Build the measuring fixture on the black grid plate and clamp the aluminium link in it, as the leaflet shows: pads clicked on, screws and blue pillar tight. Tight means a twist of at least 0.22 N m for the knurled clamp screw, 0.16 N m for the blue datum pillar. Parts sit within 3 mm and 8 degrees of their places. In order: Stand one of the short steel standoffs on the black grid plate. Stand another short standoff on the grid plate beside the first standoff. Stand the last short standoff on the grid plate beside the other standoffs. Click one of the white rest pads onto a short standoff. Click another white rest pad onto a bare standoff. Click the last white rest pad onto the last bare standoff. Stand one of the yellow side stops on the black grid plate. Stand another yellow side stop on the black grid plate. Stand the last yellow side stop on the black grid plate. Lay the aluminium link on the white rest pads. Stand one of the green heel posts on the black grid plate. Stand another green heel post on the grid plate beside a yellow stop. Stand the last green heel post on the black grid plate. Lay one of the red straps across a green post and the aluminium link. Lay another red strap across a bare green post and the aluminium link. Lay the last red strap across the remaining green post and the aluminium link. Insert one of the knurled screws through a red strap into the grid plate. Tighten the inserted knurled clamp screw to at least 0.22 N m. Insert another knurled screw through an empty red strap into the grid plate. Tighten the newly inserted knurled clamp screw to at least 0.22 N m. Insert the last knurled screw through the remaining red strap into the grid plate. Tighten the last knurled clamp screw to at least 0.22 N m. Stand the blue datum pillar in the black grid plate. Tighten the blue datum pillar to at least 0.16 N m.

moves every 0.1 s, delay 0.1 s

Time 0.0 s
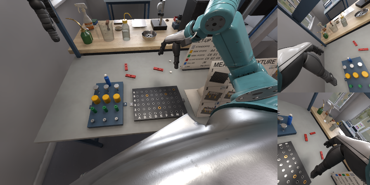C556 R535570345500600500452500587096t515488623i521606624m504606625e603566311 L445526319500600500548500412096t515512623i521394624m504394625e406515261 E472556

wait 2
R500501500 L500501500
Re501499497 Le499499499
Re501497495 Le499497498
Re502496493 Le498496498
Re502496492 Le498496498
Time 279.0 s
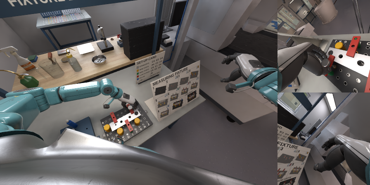C553 R595569331514583555520444580065t515506625i524587625m507587626e630562231 L486640323499600499402499478032t515477624i524430625m506429626e398582288 E514553

L500500501501444500500
L500500502501443500500
L500499501501443500500
L500499500501444501500
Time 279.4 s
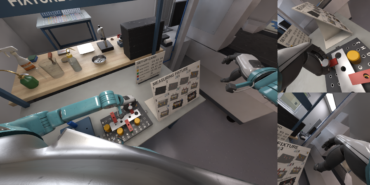C553 R595569331514583554520444580065t515506625i524587625m507587626e630562231 L486640323501600499449499414032t515477624i524430625m506429626e408599273 E514553

L501499499501457501500
L501500499501479501500
hold
hold
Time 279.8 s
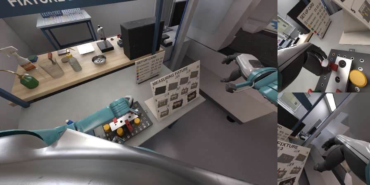C553 R595569331514583554520444580065t515506625i524587625m507587626e630562231 L486640323501600500495500400032t515477624i524430625m506429626e419606267 E514553

Lm500501500
Lt500495500i500504500m500505500
L500500500500501500500
L500500500500502500500i500504500m500505500
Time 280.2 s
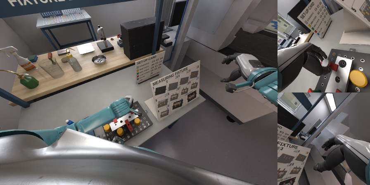C553 R595569331514583554520444580065t515506625i524587625m507587626e630562231 L486640323500600500495500400028t515475624i524432625m506432626e419606267 E514553

Lt500501500i500504500
L500500500500503500500i500504500m500500499
L500500500500507500500t500494499i499501500m500503499
L500500500500525500500t501487497i499503499m500506498
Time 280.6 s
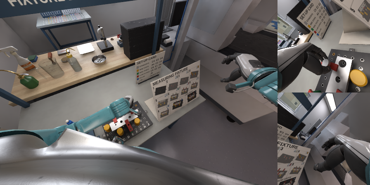C553 R595569331514583554520444580065t515506625i524587625m507587626e630562231 L486640323500600500491500400026t515475624i524435626m506434625e417605268 E514553

L500500500500544500500t501485496i499504498m500507497
L499500500500554500500i499506498e455461530
L500500500500556499500t500485496m500507497
L500500500499554499500
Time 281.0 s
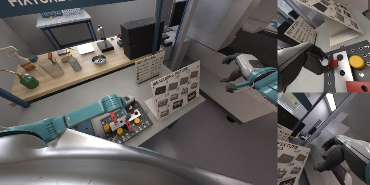C553 R595569331514583555520444580065t515506625i524587625m507587626e631562231 L486640323499600500442500419023t516472624i524434625m506435625e405596275 E514553

L500500500499552499500m500507498
L500500500499551499500e499466538
L500500501500550499500e509470538
L500500501500551500500
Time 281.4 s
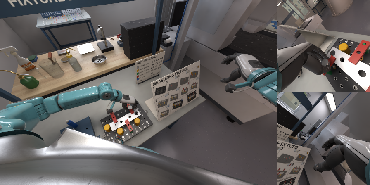C553 R595569331514583554520444580065t515506625i524587625m507587626e630562231 L486641323499600500402499482023t516472624i523435625m506435625e399580290 E514553

L500499501500554500500
L500499500499556500500
L500500500499556500500
L501500500500556500500t499486496i499507498
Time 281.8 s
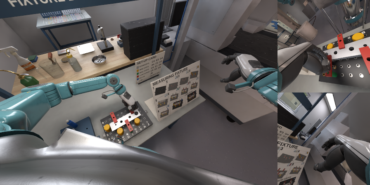C553 R595569331514583554520444580065t515506625i524587625m507587626e630562231 L486641323500600501417500556023t516472624i524434625m506434625e410576302 E514553

L501499500500556500500e548494522
L501499500500556501500
L501499500500556501500
L500499499501556501500
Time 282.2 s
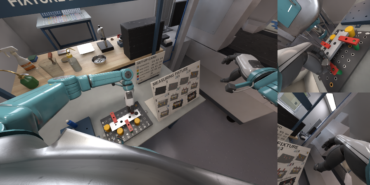C553 R595569331514583554520444580065t515506625i524587625m507587626e630562231 L486641323501600500483500599023t516472624i524434625m506434625e429574311 E514553

L500499499501556501500e535489509
L500499500500542501500
L500499500500521501500
hold
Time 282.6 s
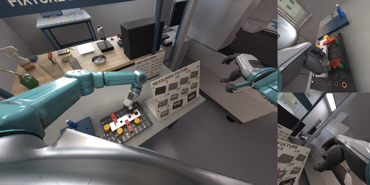C553 R595569331514583554520444580065t515506625i524587625m507587626e630562231 L486641323501600499556500583023t516472624i523435625m506435625e443571315 E514553

Lt498485496
Lt498486497i500506499
L500499499500499501500t499493498i500503499m500503499
L500499499500498501500t501500500i500499500m500501500
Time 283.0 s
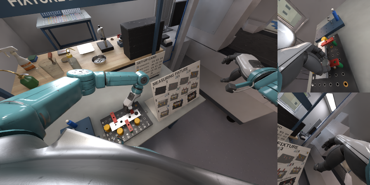C553 R595569331514583554520444580065t515506625i524587625m507587626e630562231 L486641323501600500558500581023t515473624i524435625m506435625e443571315 E514553

L500500499500484500500t501501500m500499500e493499500
L500500500501463500500t501501500i499498500m500498500
L500500500500449500500t500501500i500497500m500497500
L499500500500445499500t500502500i500497500m500497500
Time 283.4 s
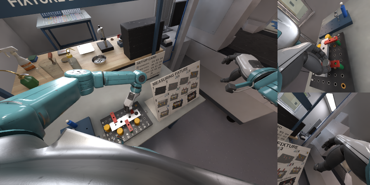C553 R595569331514583555520444580065t515506625i524587625m507587626e630562231 L486641323500600501526500597027t516475624i523433625m506433626e436572314 E514553

L499500500500444499500e455506489
L500500500500444500500m500498500
L500500500500444500500
L500500500500444499500i500499500
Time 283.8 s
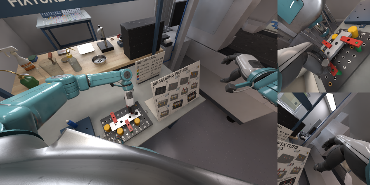C553 R595569331514583554520444580065t515506625i524587625m507587626e630562231 L486641323499600500447499585031t515476624i524430625m506430626e418575308 E514553

L499500500500445499500t500501500
L500500500500447499500e461496478
L500501500500448499500e468500477
L501501499500449499500e476516468
